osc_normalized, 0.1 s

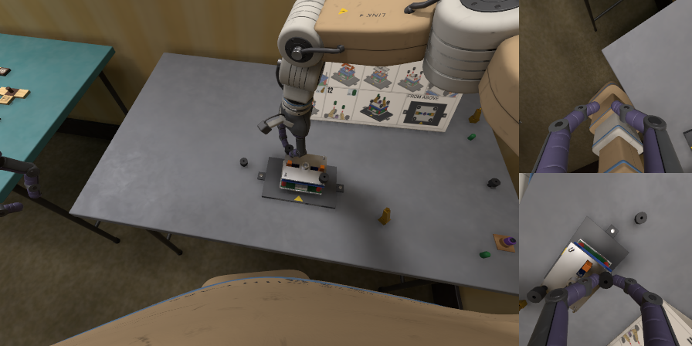R 447 -111 110, 0 -1 -100, 92 38 0, 15, tips 0 -16 145, 0 16 146. L 302 402 216, -1 0 -100, 72 -69 0, 16, tips 0 17 146, 0 -16 146. Base. Head -5 60. Camera 87 -4 623, 50 -4 -87, -8 -100 0

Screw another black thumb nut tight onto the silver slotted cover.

[0.001, 0.001, -0.003, 0.005, 0.001, -0.313, 0.97, 0.000, -0.041, 0.016, 0.000, 0.057, 0.022, 0.000, 0.000, 0.000, 0.000, 0.000, 0.000, 0.74, 0.000, 0.000, 0.000, 0.000, 0.000, 0.000, 0.000, 0.000, 0.000, 0.000, 0.000]
